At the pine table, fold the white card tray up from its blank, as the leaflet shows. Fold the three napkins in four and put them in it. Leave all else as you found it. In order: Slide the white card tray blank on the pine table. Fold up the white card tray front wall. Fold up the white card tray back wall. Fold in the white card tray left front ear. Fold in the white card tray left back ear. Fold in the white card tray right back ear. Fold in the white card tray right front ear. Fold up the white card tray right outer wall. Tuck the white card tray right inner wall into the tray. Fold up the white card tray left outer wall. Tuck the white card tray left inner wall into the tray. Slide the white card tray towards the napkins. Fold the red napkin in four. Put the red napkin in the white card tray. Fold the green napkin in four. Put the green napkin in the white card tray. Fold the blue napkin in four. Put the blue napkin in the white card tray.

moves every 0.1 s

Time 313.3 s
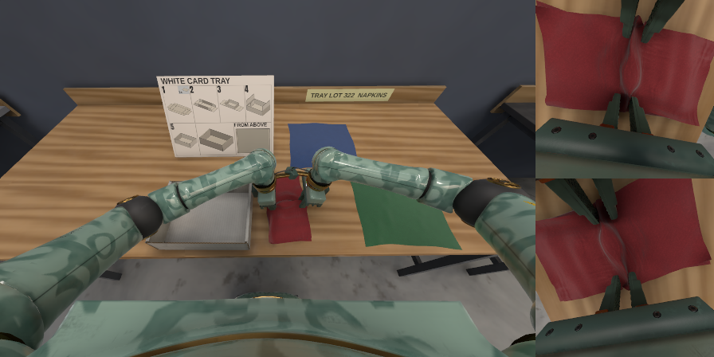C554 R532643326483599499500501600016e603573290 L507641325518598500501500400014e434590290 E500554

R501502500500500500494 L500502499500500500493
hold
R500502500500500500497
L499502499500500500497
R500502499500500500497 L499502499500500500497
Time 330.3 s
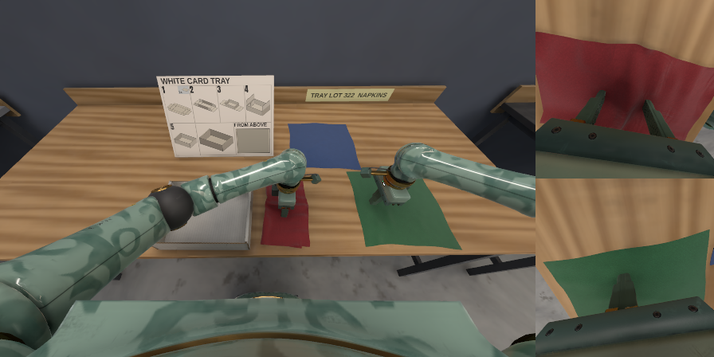C554 R592638324500600500500500600000e630558267 L517641325500600500494500400063e451585294 E500554

hold
hold
L500502499500500500497
hold
hold
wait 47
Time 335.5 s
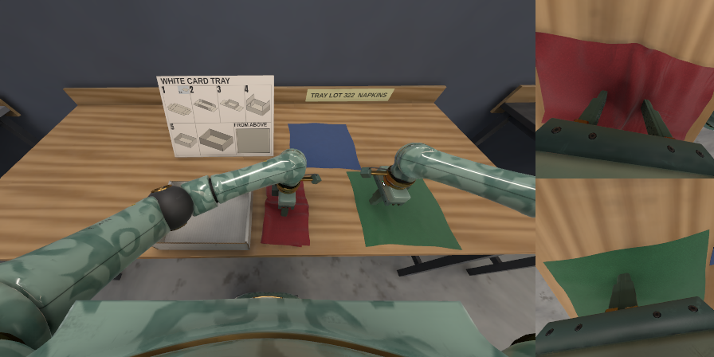C554 R592638324500600500500500600000e630558267 L517641325500600501494501400060e451585294 E500554

L499502499499500500497
L499502499499500500508
L499502499500500500497
hold
hold
hold
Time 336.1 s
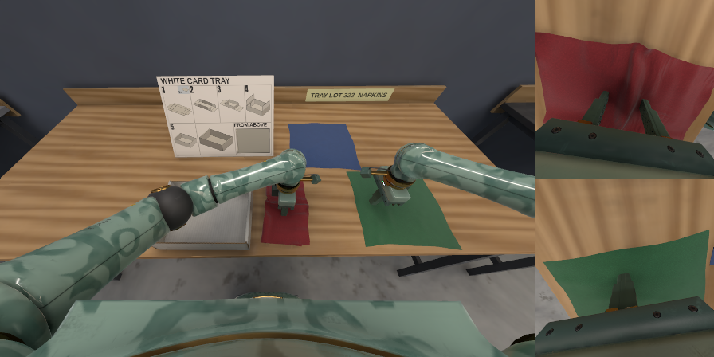C554 R592638324500600500500500600000e630558267 L517641324501600501494501400055e451585294 E500554

L500502499499500500497
L500502499499500500496
hold
L499502499500500501497
hold
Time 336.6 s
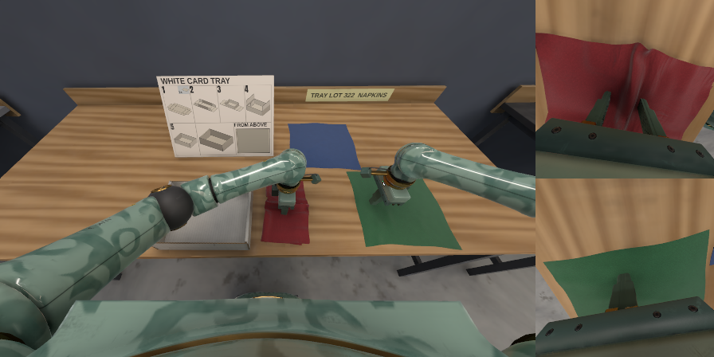C554 R592638324500600500500500600000e630558267 L517641325500600501494501400048e451585294 E500554

hold
hold
hold
L499502499499500500497
L499502499499500500508
L500502499500500500497
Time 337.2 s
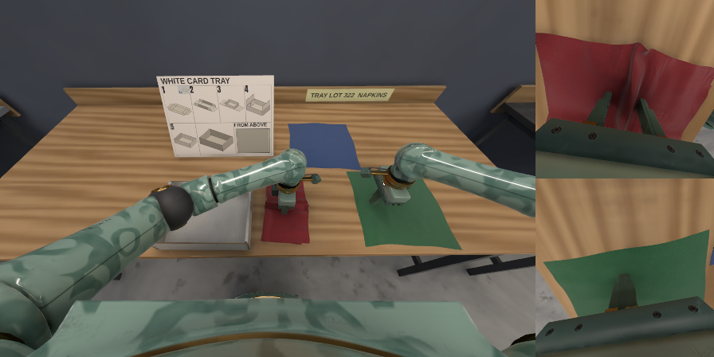C554 R592638324500600500500500600000e630558267 L517641324500600500494500400046e451585294 E500554

hold
hold
L499502500
L499502500499500500497
hold
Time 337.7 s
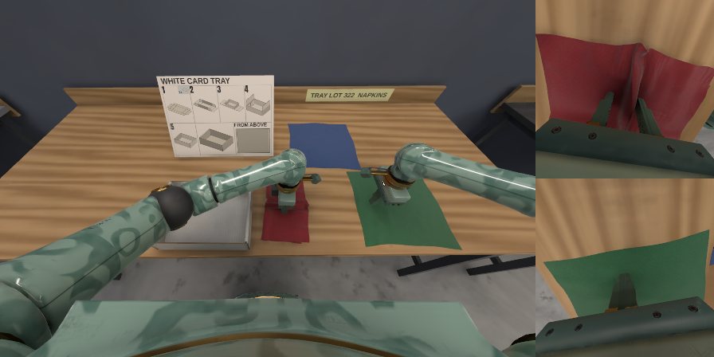C554 R592638324500600500500500600000e630558267 L517641325500600500494500400039e451585294 E500554

L499502499500500500497
hold
hold
hold
L499502499499500500497
L499502499499500500508
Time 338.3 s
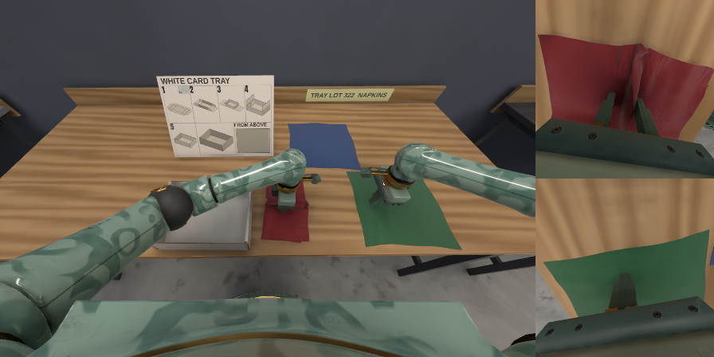C554 R592638324500600500500500600000e630558267 L517641325500600501494501400034e451585294 E500554

L499502499500500501497
hold
hold
hold
L500502500499500500497
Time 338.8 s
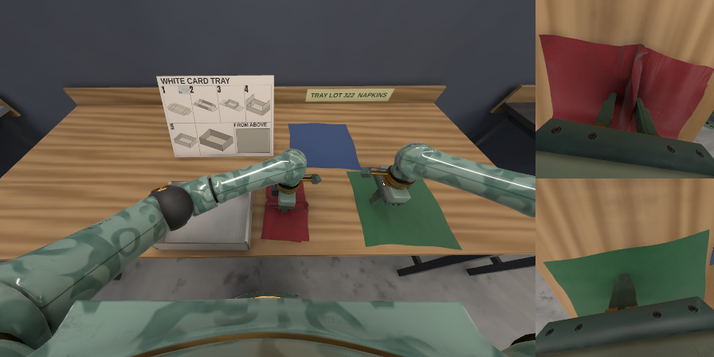C554 R592638324500600500500500600000e630558267 L517641324500600501494501400028e451585294 E500554

L500502500499500500496
hold
L499502499500500500497
hold
hold
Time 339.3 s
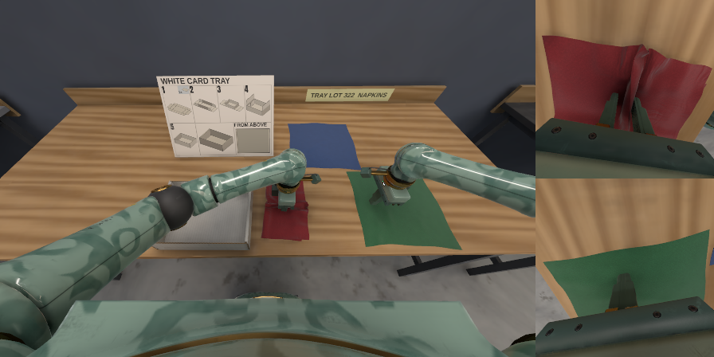C554 R592638324500600500500500600000e630558267 L517641325500600501494501400024e451585294 E500554

L500502499499500500497
hold
L500502499500500500497
hold
hold
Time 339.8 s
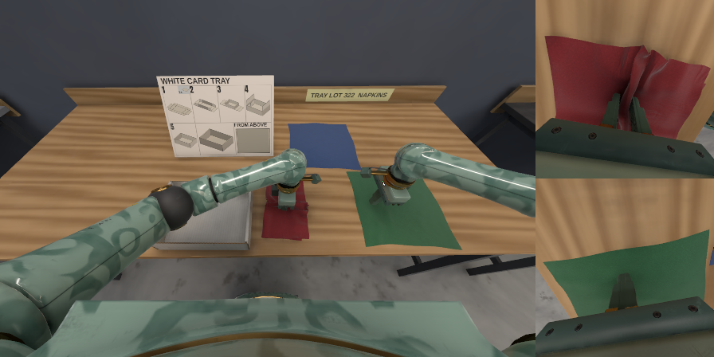C554 R592638324500600500500500600000e630558267 L517641325500600501494501400019e451585294 E500554

L499502499499500500497
hold
L499502499500500500497
hold
hold
hold
